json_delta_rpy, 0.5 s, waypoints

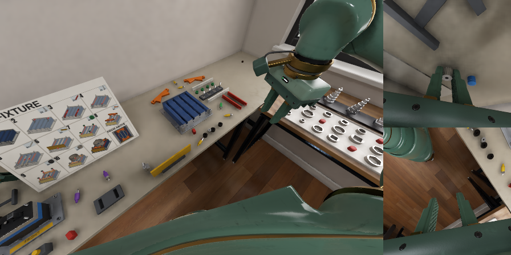R 308 -290 297, 0 0 -100, 100 -3 0, 34. L 456 623 15, 35 -23 -91, 52 85 -1, 17. Base. Camera 125 -19 553, 59 -15 -80, -25 -97 0

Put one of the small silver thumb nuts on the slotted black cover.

{"right": {"position": {"x": 0.2, "y": 0.3, "z": 0.1}}, "left": {"position": {"x": -12.6, "y": 7.4, "z": 60.1}, "rotation": {"roll": 0.0, "pitch": 0.2, "yaw": 1.4}, "grip": 0.00}, "base": {"forward": -0.1, "left": 0.0, "turn_left": 0.0}}
